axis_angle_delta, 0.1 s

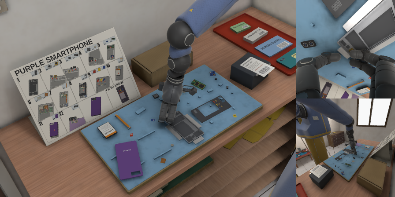R 691 -7 22, 15 14 -98, -62 78 1, 22, tips 0 -24 158, 15 18 151, -15 22 159. Camera -46 645 1034, 58 -45 -68, -67 -74 -8

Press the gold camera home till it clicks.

position: 0.2 -0.5 -0.4; rotation: -0.35 -0.92 0.19 1.2; gripper: 2.7; thumb: 0.0 0.0 0.0; index: 0.0 0.9 1.5; middle: 0.0 0.1 0.1
